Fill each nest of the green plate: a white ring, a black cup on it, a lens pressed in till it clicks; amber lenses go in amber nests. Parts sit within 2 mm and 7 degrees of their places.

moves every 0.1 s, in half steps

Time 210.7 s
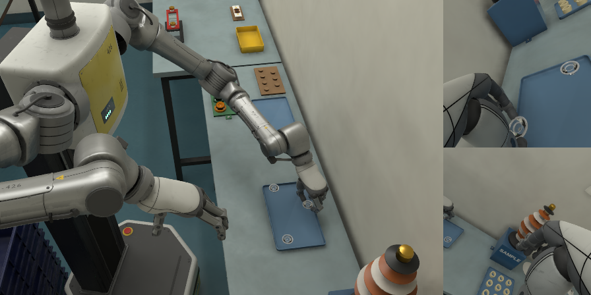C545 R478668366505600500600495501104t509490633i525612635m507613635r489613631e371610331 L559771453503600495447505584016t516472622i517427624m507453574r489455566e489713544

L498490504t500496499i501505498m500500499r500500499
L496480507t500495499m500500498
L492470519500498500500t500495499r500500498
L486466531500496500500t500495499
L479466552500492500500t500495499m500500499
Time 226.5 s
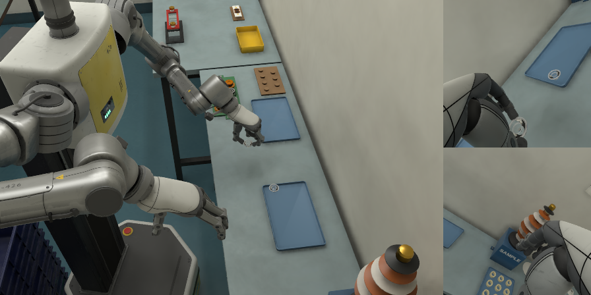C545 R478668366505600500600495501104t509490633i525612635m507613635r489613631e371610331 L514758513505600498405505531015t516472622i518428623m507453572r489455564e435722592

L466500609500486500500e424454568
L466500609502486501500e425448564
L466502609502486501500t500495499m500499499r500500499e423444558
L466502609501486498500t500495499e421440553
L464502608501486498500t500495499e424436548
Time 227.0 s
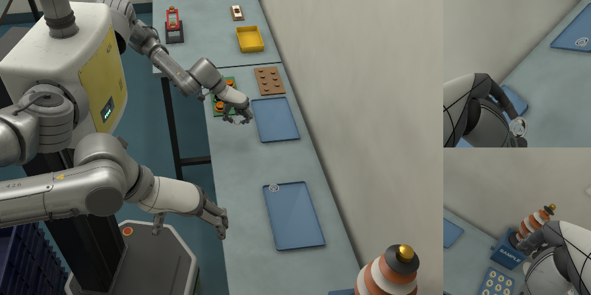C545 R478668367505600500600495501104t509490633i525612635m507613635r489613631e371610331 L505758541505600499402505519016t516472622i518428623m507452572r489455564e414707608

L464504608502486501500t500495499
L466504609502488501500t500495499
L466506609500488500500t500495499
L464506608501488498500t500495499
L466508604503490499500t500495499
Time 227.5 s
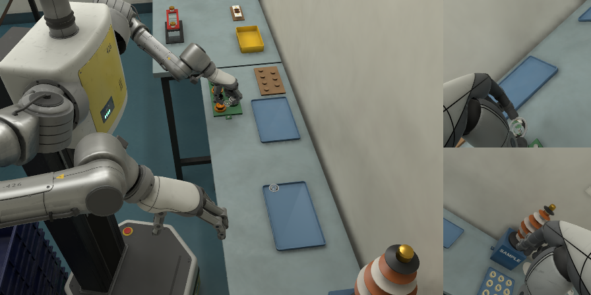C545 R478668367505600500600495501104t509490633i525612635m507613635r489613631e371610331 L497759569505600499400505508016t516472622i518428623m507452571r489455563e396690617

L467510598503492499500t499495499
L471512591500492500500t499495499
L474514581500494500500t499495499
L478518566500494500500t499495499
L482524550t499495499
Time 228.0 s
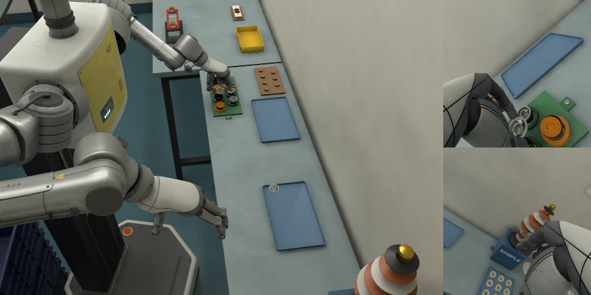C545 R478668367505600500600495501104t509490633i525612635m507613635r489613631e371610331 L490763591505600499400505502016t516472622i518428623m507452571r489455563e386680619

L489530528t499495499
L496532512503498499500t499495499
L499526502t499495499
L499518497t499495499e505512496
L498508499t499495499e504502500
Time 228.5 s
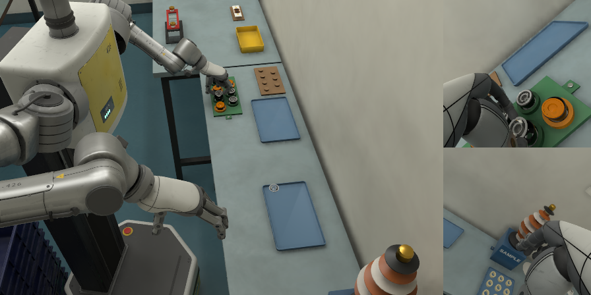C545 R478668367505600500600495501104t509490633i525612635m507613635r489613631e371610331 L489770595505600500400505500016t516472622i518428623m507452571r489455563e384684617

Lt499495499e502500501
Lt499495499
Lt499495499
Lt499495499
Lt499495499
L498500499t499495499
L499500497t499495499
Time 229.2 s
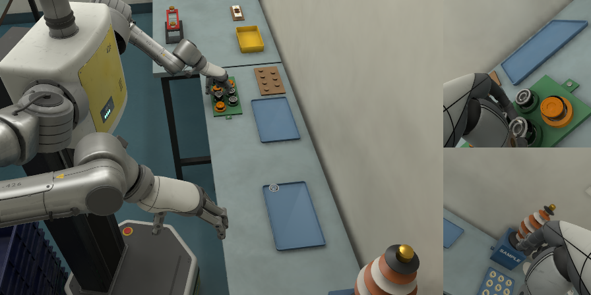C545 R478668367505600500600495501104t509490633i525612635m507613635r489613631e371610331 L489770595505600500400505500016t516472622i518428623m507452571r489455563e385684617

Lt499495499
Lt499495499
Lt499495499
Lt499495499
Lt499498500i500502500
Lt500500499i500501500
Lt500501500i500499500
hold
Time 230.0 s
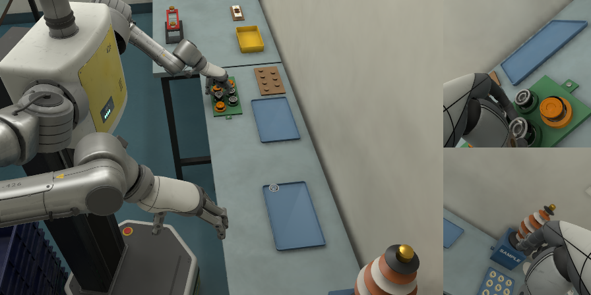C545 R478668367505600500600495501104t509490633i525612635m507613635r489613631e371610331 L489770595505600500400505500017t516473622i518427624m507452571r489455563e385684617

Lt500501500i500499499
Lt500501500i500499500
Lt499505500i499494500
Lm500501504r500501504
Lt499503500m500501506r500501505
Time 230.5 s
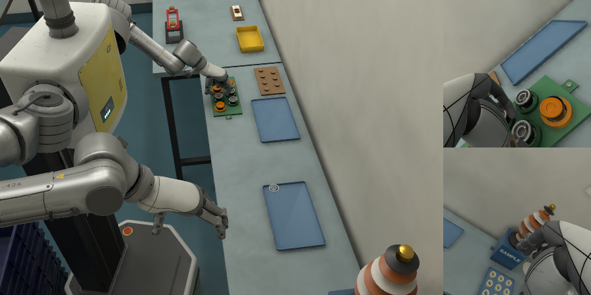C545 R478668367505600500600495501104t509490633i525612635m507613635r489613631e371610331 L489770595505600500400505500024t515477622i517422624m507452572r489455564e385684617

Lm500500506r500501506
Lm500500505r500501504
hold
L497494501
L498486499m500500501r500500501
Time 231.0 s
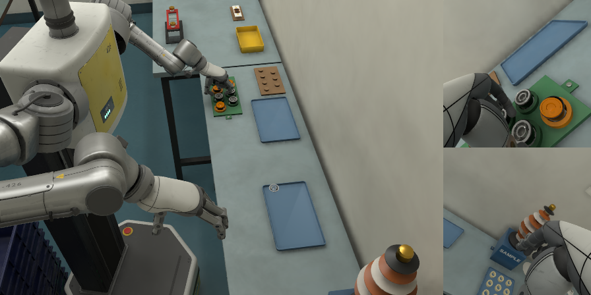C545 R478668367505600500600495501104t509490633i525612635m507613635r489613631e371610331 L489770595505600500400505500025t515478622i517421624m507453580r489457570e385684617

L501476494
L503464486500502500500
L511460467
L522466443500504500500
L529474420
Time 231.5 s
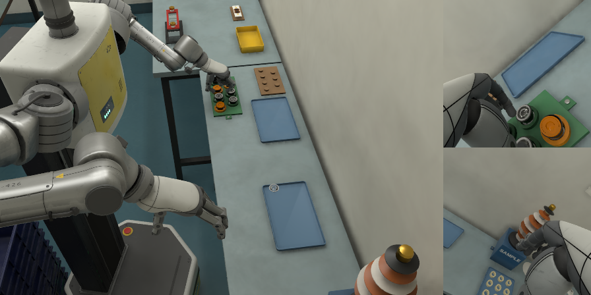C545 R478668367505600500600495501104t509490633i525612635m507613635r489613631e371610331 L491762588505600500400505502025t515478622i517421624m507453580r489457571e387681619

L535480405500504500500
L537484397498506499500
L538488396498508499500
L537490397499508502500
L537492397500508500500
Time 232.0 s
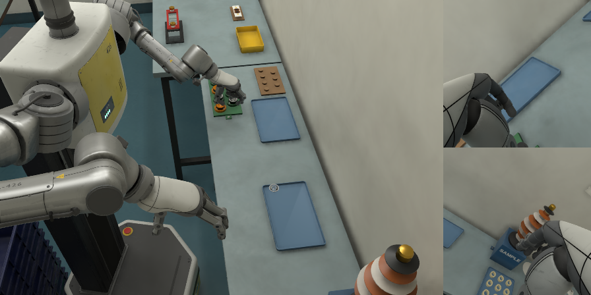C545 R478668367505600500600495501104t509490633i525612635m507613635r489613631e371610331 L501759562505600500400505507025t515478622i517421624m507453580r489457571e402697615

L538494396498508499500e578564465
L537496397498508499500
L537496397500508500500
L537498397499508502500
L537498397499508502500
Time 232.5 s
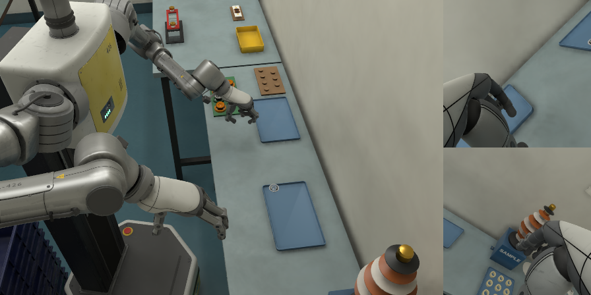C545 R478668367505600500600495501104t509490633i525612635m507613635r489613631e371610331 L511758535505600500401505514025t515478622i517421624m507453580r489457571e422714602

L537498397498508499500
L537500397498508499500
L537502397498508499500e578538428
L537504397500508500500
L537504397500508500500
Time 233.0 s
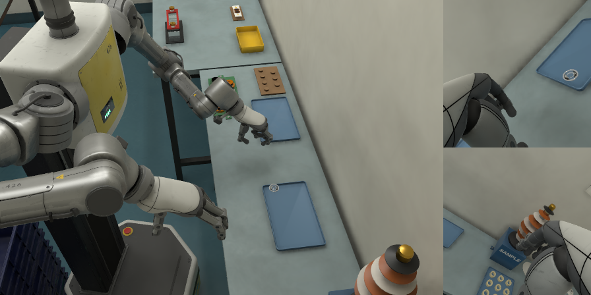C545 R478668366505600500600495501104t509490633i525612635m507613635r489613631e371610331 L521759508505600500402505521025t515478622i517421624m507453580r489457571e442726583

L537506397498508499500
L536510399498506499500
L535514405498506499500
L533518413e548508428
L526522430498504499500
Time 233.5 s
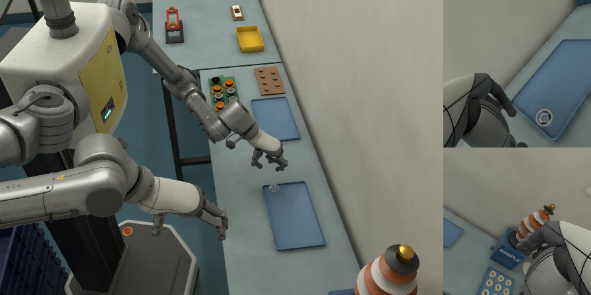C545 R478668366505600500600495501104t509490633i525612635m507613635r489613631e371610331 L531762482505600499404505526025t515478622i517421624m507453580r489457571e457731562

L519528449
L510528469498502499500
L504524488
L500516500
hold
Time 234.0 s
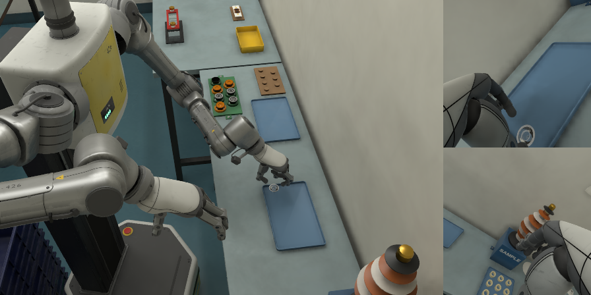C545 R478668366505600500600495501104t509490633i525612635m507613635r489613631e371610331 L534769474505600499404505527025t515478622i517421624m507453580r489457571e459732555

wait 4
L498498504
hold
hold
hold
L500508504
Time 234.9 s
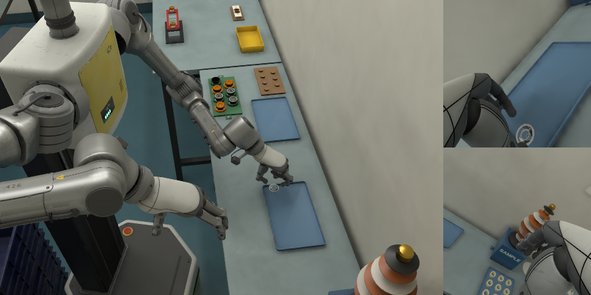C545 R478668366505600500600495501104t509490633i525612635m507613635r489613631e371610331 L534769474505600498404505527025t515478622i517421624m507453580r489457571e458732555

L502518505
L502524505
L500526504
L499520502
L499512502
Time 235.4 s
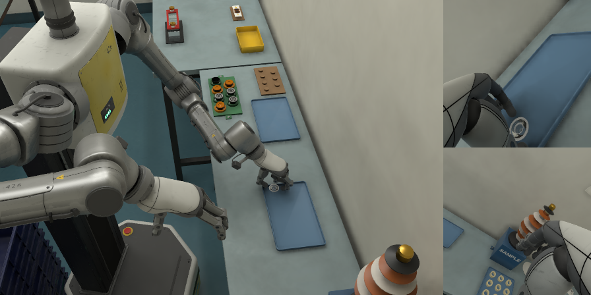C545 R478668366505600500600495501104t509490633i525612635m507613635r489613631e371610331 L534775475505600498404505527025t515478622i517421624m507453580r489457571e457733555

L499504502
hold
hold
L497502501
L498504499
hold
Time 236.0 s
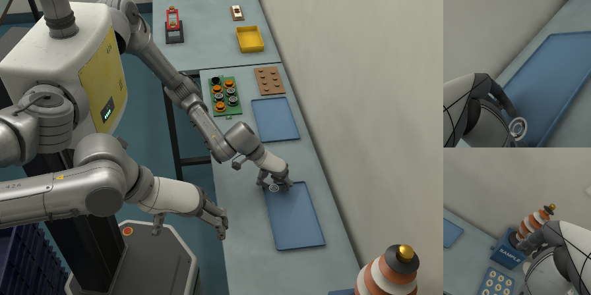C545 R478668366505600500600495501104t509490633i525612635m507613635r489613631e371610331 L534775474505600499404505527024t515478622i517421624m507453580r489457571e457733555

hold
hold
Lt500499501i500502500
Lt501495500i501505500
hold
Lt501495500i501505500
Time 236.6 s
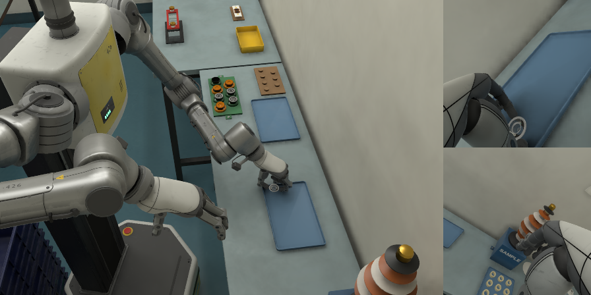C545 R478668366505600500600495501104t509490633i525612635m507613635r489613631e371610331 L534776474505600499404505527018t516474622i518425624m507453580r489457571e457733555

Lt501496500i501505500
Lt500496500i500505500
Lt500498499i500503499m500500499
Lt500497499i500503499m500500497r500500497
Lt500499500i500501500m500500501r500500501
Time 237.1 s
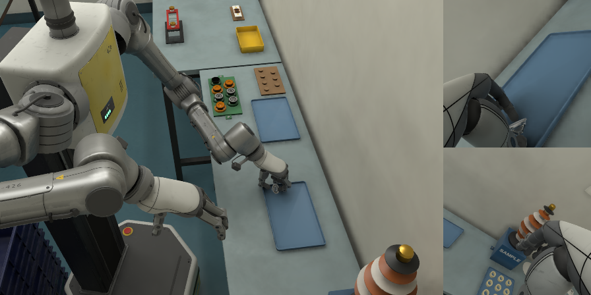C545 R478668366505600500600495501104t509490633i525612635m507613635r489613631e371610331 L534776474505600498404505527011t517469621i518431623m507453578r489457570e457733555

Lt500497501i500504501m500500501r500500501
Lt500497501i500504501
Lt501496500i501505500
Lt501495500i500501500
Lt500498499i500503498r500500499
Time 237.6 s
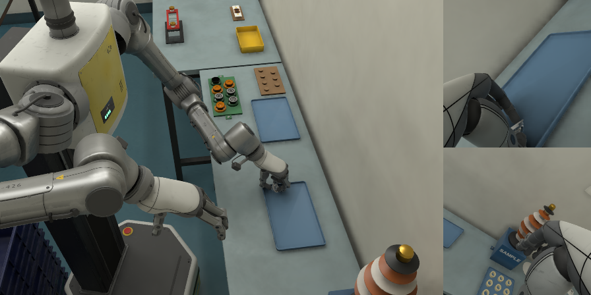C545 R478668366505600500600495501104t509490633i525612635m507613635r489613631e371610331 L534776474505600498404505527006t517465622i518433624m507453580r489457572e457733555

Lt500498499i500504498m500500497r500500497
L499494502t500498499i501505498
L499488502m500500496r500500497
L498478504t500497500m500500497r500500497
L496474503i500501500r500499497
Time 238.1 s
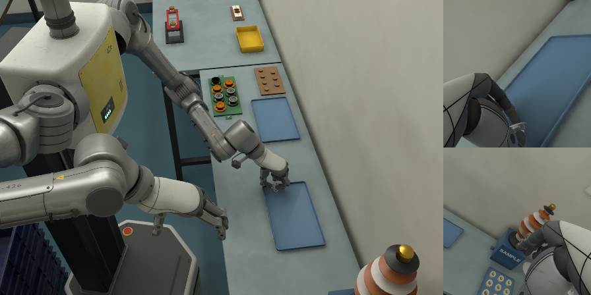C545 R478668366505600500600495501104t509490633i525612635m507613635r489613631e371610331 L534773474505600498404505527002t517464622i519437622m507453575r489456567e457733555

L499482502i500501500m500500498
L499492502t500498499i500502500
hold
hold
L499492502500502500500
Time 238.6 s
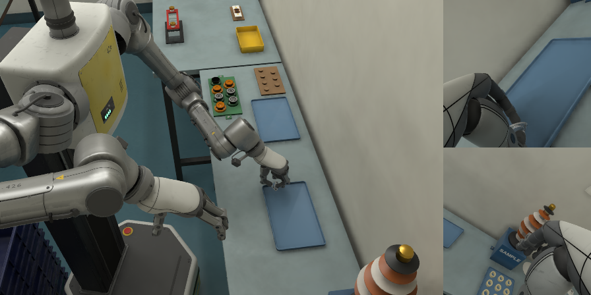C545 R478668366505600500600495501104t509490633i525612635m507613635r489613631e371610331 L534771474505600498404505527002t517463622i519437623m507453574r489456566e458733555

L499486502500504500500
L501476498498514499500
L502472496496526495500e525478534
L507472492494534494500
L510478490494536494500
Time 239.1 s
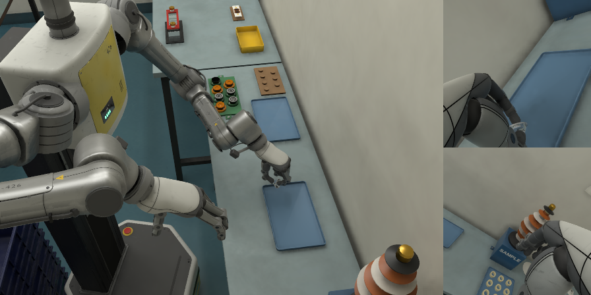C545 R478668366505600500600495501104t509490633i525612635m507613635r489613631e371610331 L535766472507600495411509545002t517463622i519437623m507453574r489456566e462729561

L512484486493536496500
L513490484491538495500
L512494486494538494500
L514494487494538494500
L512496486493538496500
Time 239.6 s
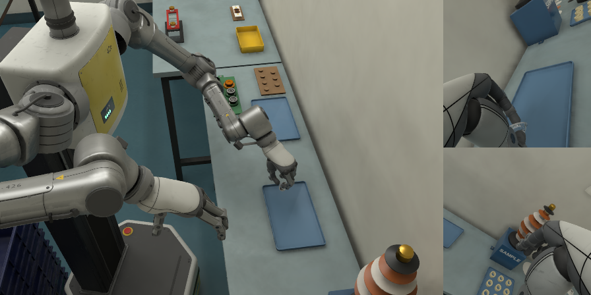C545 R478668366505600500600495501104t509490633i525612635m507613635r489613631e371610331 L539764468509599487432515571002t517463622i519437623m507453574r489456566e471720567

L513498484491536495500
L515500485491536495500
L515500485491538495500
L515502485494538494500
L515504485494536494500
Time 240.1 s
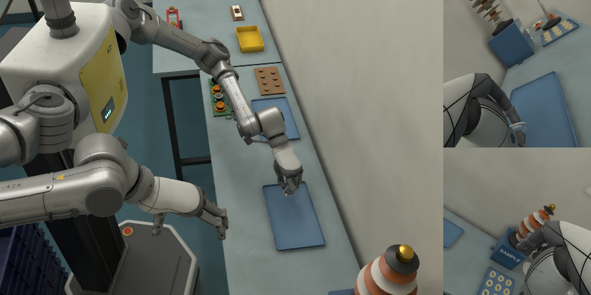C545 R478668366505600500600495501104t509490633i525612635m507613635r489613631e371610331 L543765463508597479460523589002t517463622i519437623m507453574r489456566e484708571

L514510483493538496500
L515516485493536496500e585404473
L511522492495526497500e568420471
L506524501496514498500e545446472
L499520502498506499500
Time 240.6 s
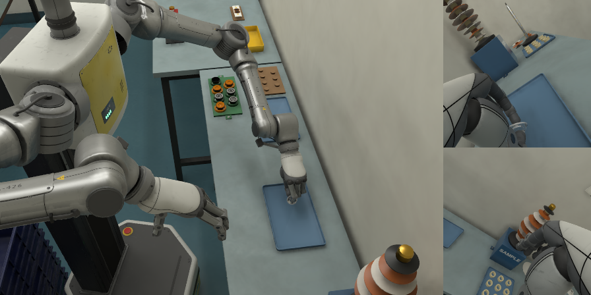C545 R478668366505600500600495501104t509490633i525612635m507613635r489613631e371610331 L546770460505596473482528594002t517463622i519437623m507453574r489456566e500690566

L498512504
L496512503
L497510501
L497508501
hold
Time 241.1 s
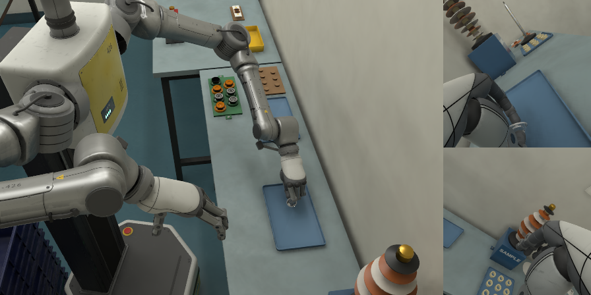C545 R478668366505600500600495501104t509490633i525612635m507613635r489613631e371610331 L546773460505596473482528594002t517463622i519437623m507453574r489456566e501689564

L497500501
hold
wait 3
Lt500498500i501503499
L496498500
hold
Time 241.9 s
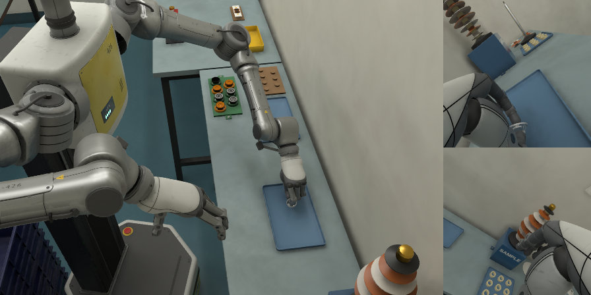C545 R478668366505600500600495501104t509490633i525612635m507613635r489613631e371610331 L546773460505596473482528594002t517464622i519438623m507453574r489456566e501689563

hold
L496496503
hold
Li500502499
Lt500499500i500501500
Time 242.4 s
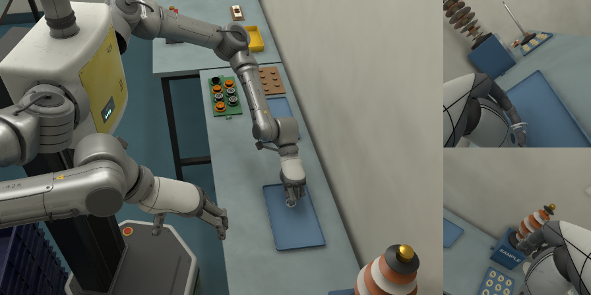C545 R478668366505600500600495501104t509490633i525612635m507613635r489613631e371610331 L545773460505596473482528594002t517464623i520438623m507453574r489456566e501690564

Lt500501500i500499500
hold
Lt500502500i500498500
Lt499503500i499496500m500500502r500500501
Lt499506500i499492501m500500504r500501503
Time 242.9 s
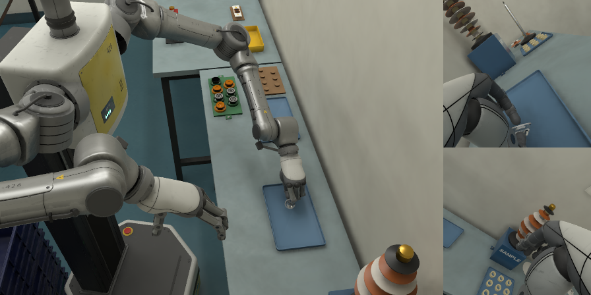C545 R478668366505600500600495501104t509490633i525612635m507613635r489613631e371610331 L545773460505596473482528594004t517466623i519436623m507453574r489456566e501690564

Lt499508500i498490501m500500505r500501504
Lt498510499i498489500m500500504r500501504
Lt498511500i498489500
Lt499507500
Lm500500501r500500501
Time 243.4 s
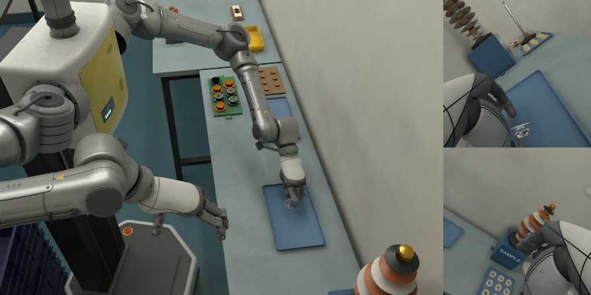C545 R478668366505600500600495501104t509490633i525612635m507613635r489613631e371610331 L545773460505596473482528594026t515479622i517420624m507453579r489457571e501690564

hold
hold
hold
hold
hold
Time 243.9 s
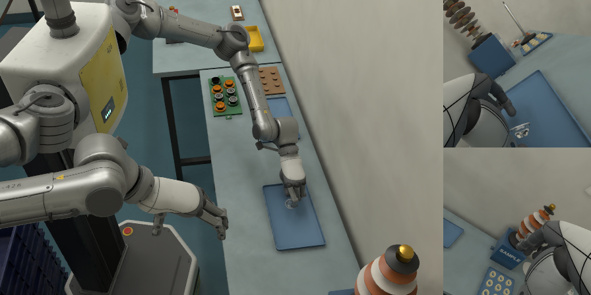C545 R478668366505600500600495501104t509490633i525612635m507613635r489613631e371610331 L545773460505596473482528594027t515480622i516419624m507453580r489457571e501690564

hold
L497496501
L497492501
L497486501
L496476503
L496468503
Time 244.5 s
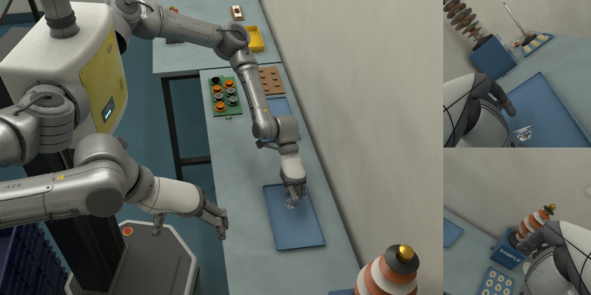C545 R478668366505600500600495501104t509490633i525612635m507613635r489613631e371610331 L545771460505596473482528594027t515480622i516419624m507453580r489457571e500689565

L496460503
L499456502
L497470501
L497486501
hold
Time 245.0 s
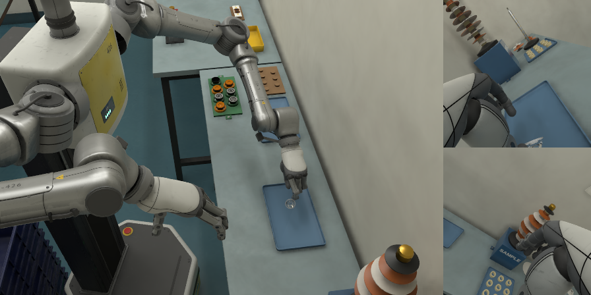C545 R478668366505600500600495501104t509490633i525612635m507613635r489613631e371610331 L545763460505596473482528594027t515480622i516419624m507453580r489457571e500687568

hold
L496498498505490498500t500499500i500501500
L496496495511476497500
L494498494514466496500
L496498495515464494500
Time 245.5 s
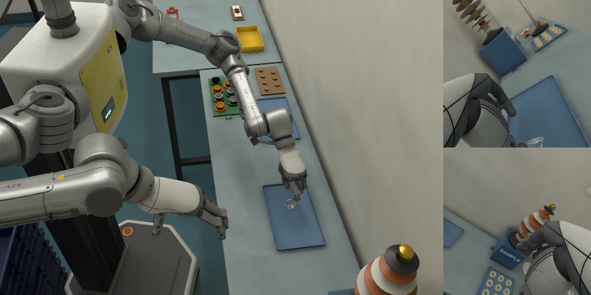C545 R478668366505600500600495501104t509490633i525612635m507613635r489613631e371610331 L545763459510598482466521592026t515479622i517420624m507453580r489457571e493698568

L497498496513464493500
L498500495513464493500
L497502496515464494500
L497502496515464494500
L497502496515464494500
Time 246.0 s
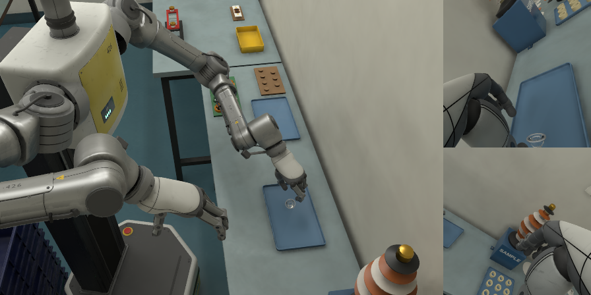C545 R478668366505600500600495501104t509490633i525612635m507613635r489613631e371610331 L546763458518598498440512579025t515479622i517420624m507453580r489457571e483714559

L497502496515464494500e486532449
L497502496515464494500
L497502496515464494500
L497500496516464495500
L497500496516464495500
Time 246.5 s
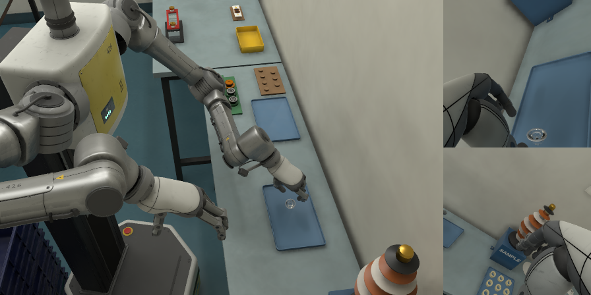C545 R478668366505600500600495501104t509490633i525612635m507613635r489613631e371610331 L546764458519597517418506557025t515479622i517420624m507453580r489457571e479721546

L499502497515466494500
L499504497515466494500
L499502497516464495500
L499502497516464495500
L499502497515466494500e504494434
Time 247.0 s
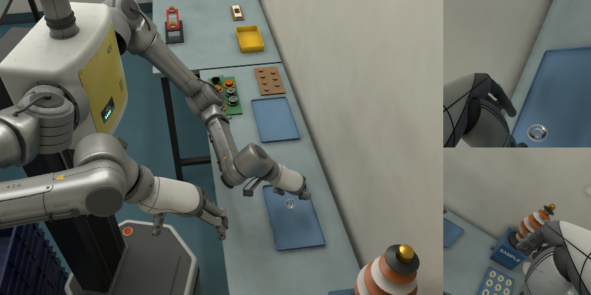C545 R478668366505600500600495501104t509490633i525612635m507613635r489613631e371610331 L546765458515593535404504529025t515479622i517420624m507453580r489457571e478724530

L497504496514468496500
L499506497511476497500
L498508499508484498500
hold
hold
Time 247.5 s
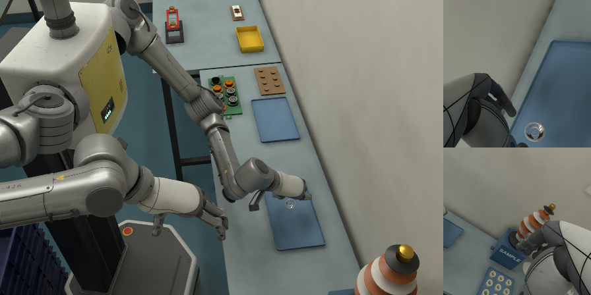C545 R478668366505600500600495501104t509490633i525612635m507613635r489613631e371610331 L546767458510590543401505514025t515479622i517420624m507453580r489457571e478723520

hold
hold
hold
L501500503
hold
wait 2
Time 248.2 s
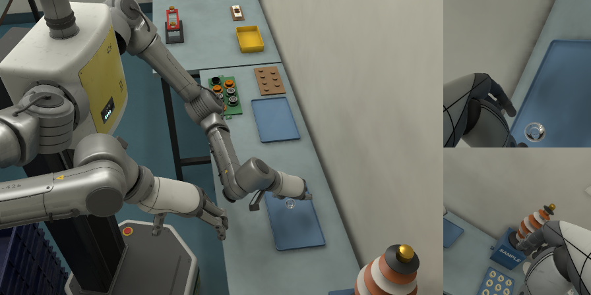C545 R478668366505600500600495501104t509490633i525612635m507613635r489613631e371610331 L546767458511590543401505514025t515479622i517420624m507453580r489457571e478723520

L498504504498498499500
L498512504498494499500
L498522504500490500500
L499528502500488500500
L497528501500490500500
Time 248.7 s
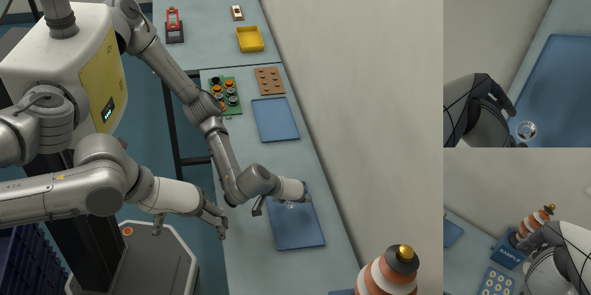C545 R478668366505600500600495501104t509490633i525612635m507613635r489613631e371610331 L546772458508590544400505507025t515479622i517420624m507453580r489457571e477723517

L499522502
L498514504
L499508502
hold
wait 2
Lt501497500i501504500
